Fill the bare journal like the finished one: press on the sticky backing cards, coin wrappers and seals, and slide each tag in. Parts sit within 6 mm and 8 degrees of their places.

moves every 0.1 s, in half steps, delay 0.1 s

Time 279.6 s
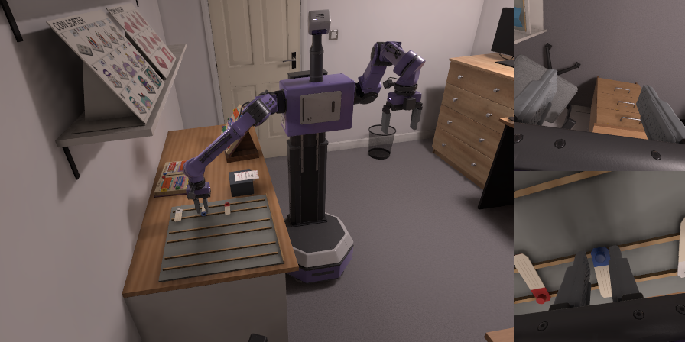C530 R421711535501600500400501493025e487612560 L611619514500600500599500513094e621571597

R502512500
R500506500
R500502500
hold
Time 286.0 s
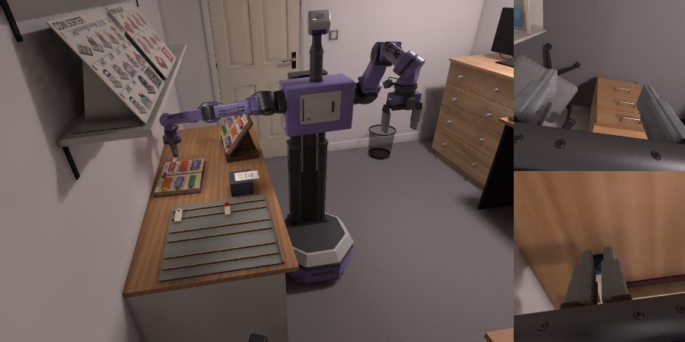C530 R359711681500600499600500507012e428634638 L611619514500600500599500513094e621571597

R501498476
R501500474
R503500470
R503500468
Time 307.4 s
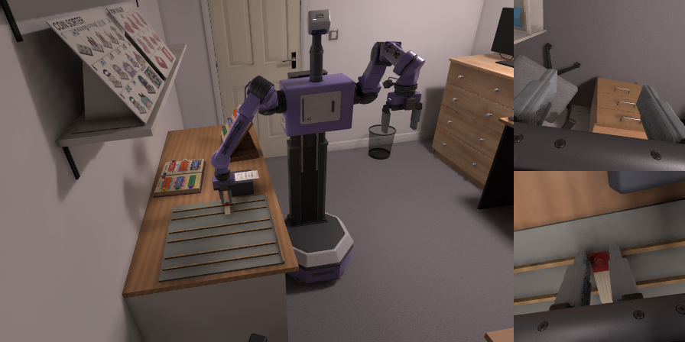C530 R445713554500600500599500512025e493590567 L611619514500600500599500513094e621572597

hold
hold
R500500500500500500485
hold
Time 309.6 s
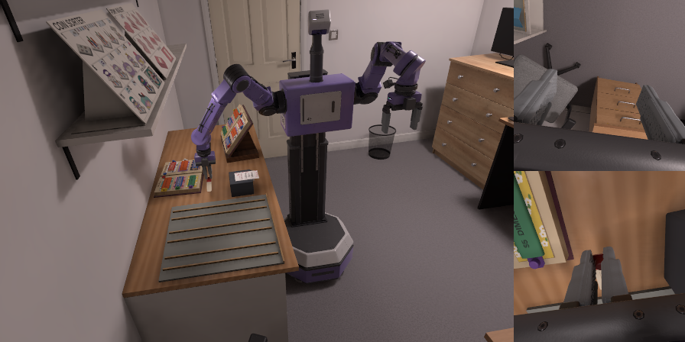C530 R419702599501600500599499510012e467580583 L611619514500600500599500513094e621571597

R457500620e436508545
R457500620e438510547
R459500620502502502500e442514547
R459500620e442518549
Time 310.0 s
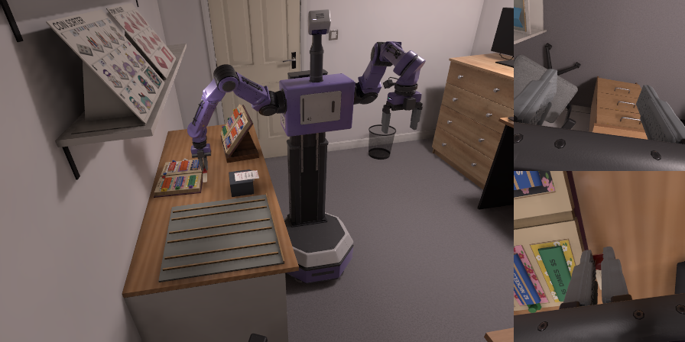C530 R411702621501600500600499509012e455582592 L611619514500600500599500513094e621571597

R461500620e444522551
R461500622e444528551
R463498622500502500500e448532550
R463496622e450536552
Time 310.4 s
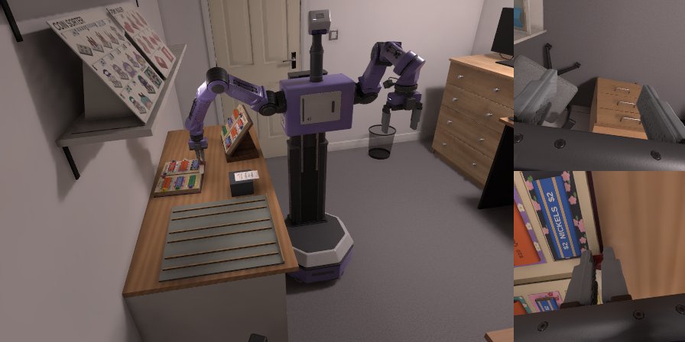C530 R404702643501600500600499509012e445587602 L611619514500600500599500513094e621571597

R463494622e452548544
R463492622502502502500e454556538
R467492616e458560536
R471492603e461564534
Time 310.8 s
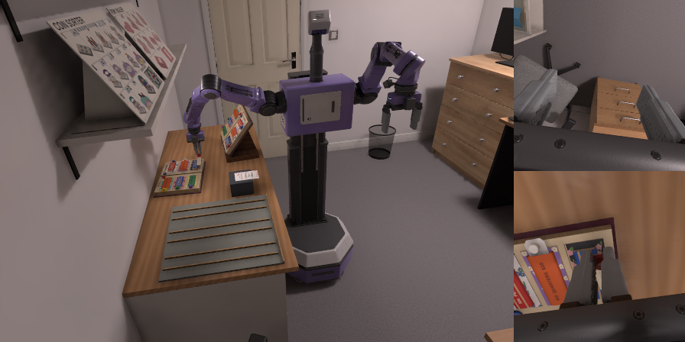C530 R397701665501600500600499507012e436597610 L611619514500600500599500513094e621571597

R476494587e467560531
R479492573e475552527
R484496553e483542521
R490496536e487534517
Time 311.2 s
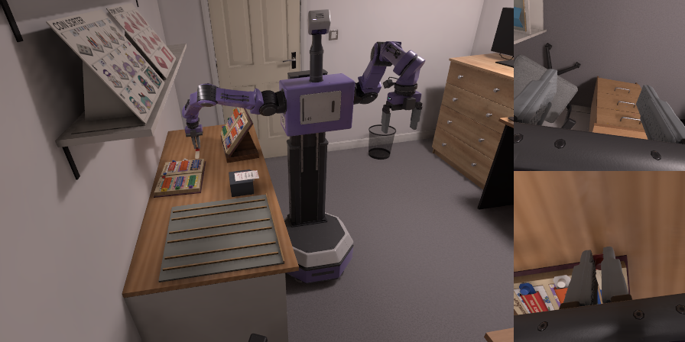C530 R393700679500600500600499507012e431607615 L611619514500600500599500513094e621571597

R495498518e492520508
hold
hold
hold
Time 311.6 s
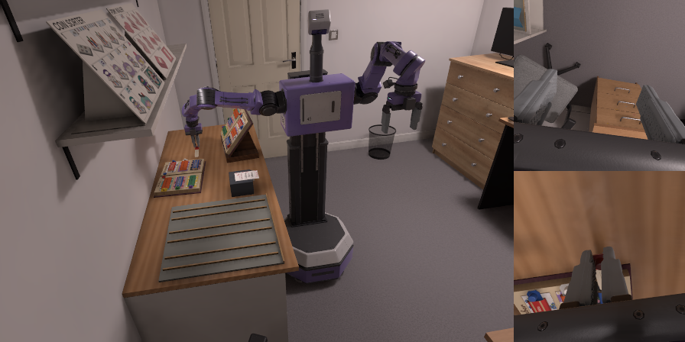C530 R392700682500600500600500507012e430609616 L611619514500600500599500513094e621571597

R498508498500502500500
R498518498
R498526498
R500528498
R500528500
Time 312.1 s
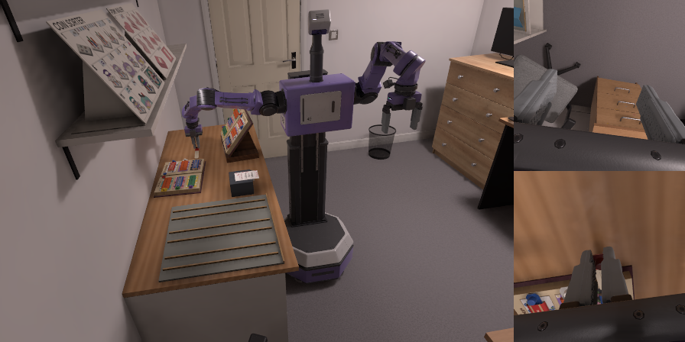C530 R392703681500600500600500506012e430611617 L611619514500600500599500513094e621571597

R500528504
R500526506
R500522506
R500520506
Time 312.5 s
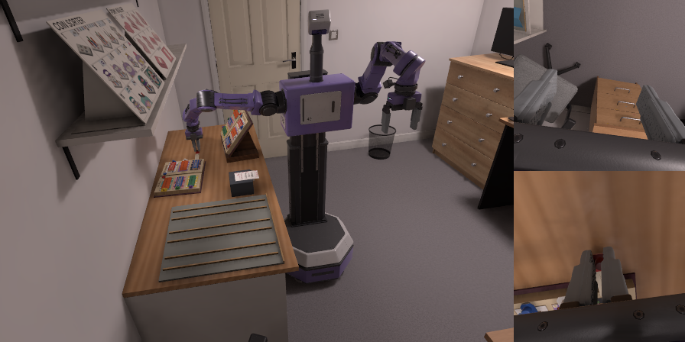C530 R392708682500600500600500507012e429614618 L611619514500600500599500513094e621571597

R498516506
R498512504
R500508502
R502500500
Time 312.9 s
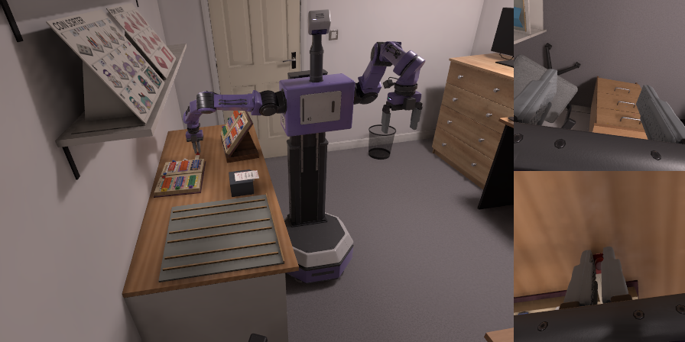C530 R392711683500600500600500507012e429615620 L611619514500600500599500513094e621571597

R502494498
R500492498
hold
hold
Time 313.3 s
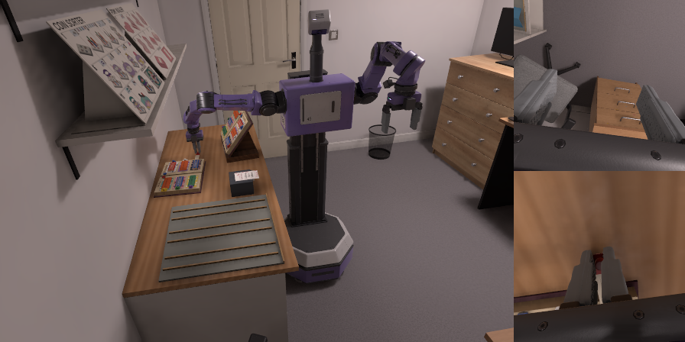C530 R392710683500600500600500507012e429615619 L611619514500600500599500513094e621571597

hold
R502500494
R501500486
R503498480
R503498476
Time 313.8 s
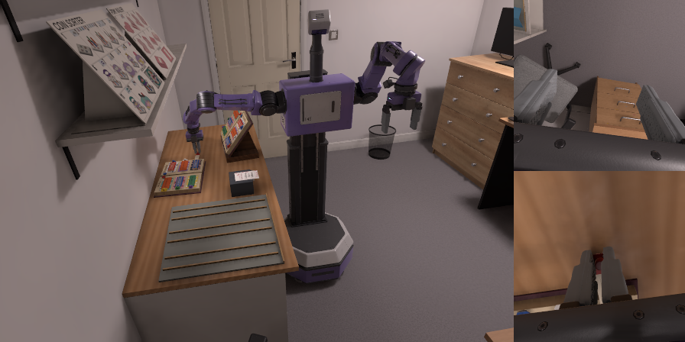C530 R392710681500600500600500507012e429613618 L611619514500600500599500513094e621571597

R503500470
R502500462
R502500458
R504500456
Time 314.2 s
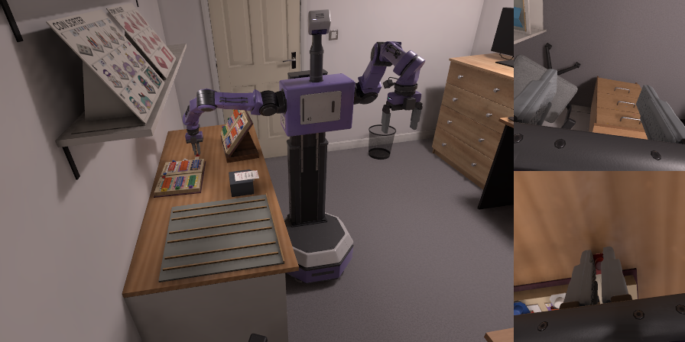C530 R393710675500600500600500507012e431609615 L611619514500600500599500513094e621571597

R504500456
R502498456
R502500462
R503500470
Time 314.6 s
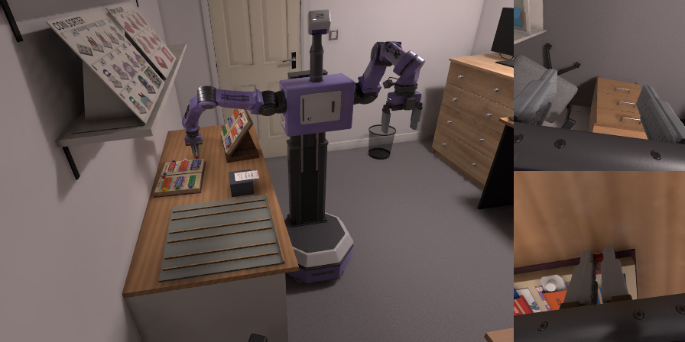C530 R393710667500600500600500506012e433605611 L611619514500600500599500513094e621571597

R501500478
R501500486
hold
R500500496
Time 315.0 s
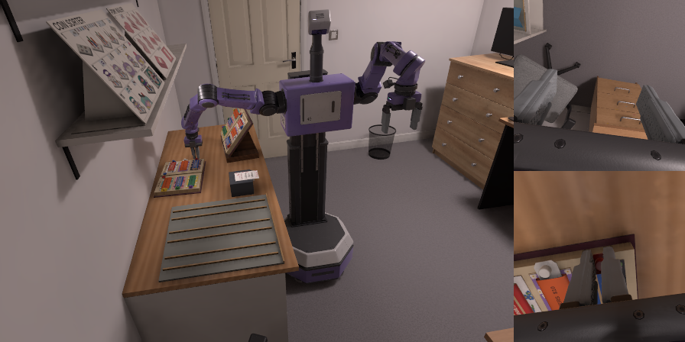C530 R393710663500600500600500506012e433604610 L611619514500600500599500513094e621571597

R500500498
hold
hold
R500500500498500500508
hold
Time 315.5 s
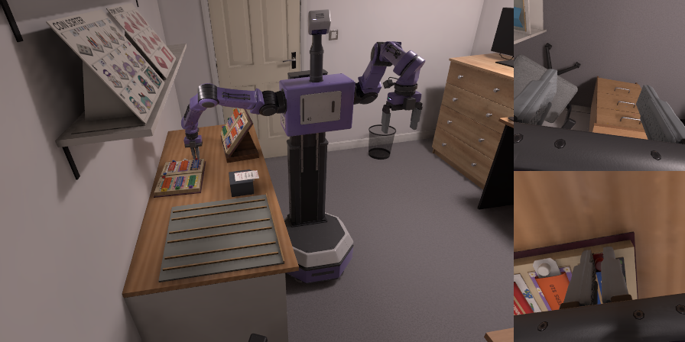C530 R393710663500600500600500506020e433604610 L611619514500600500599500513094e621571597

hold
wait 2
R500496500
R502492496
R503492474
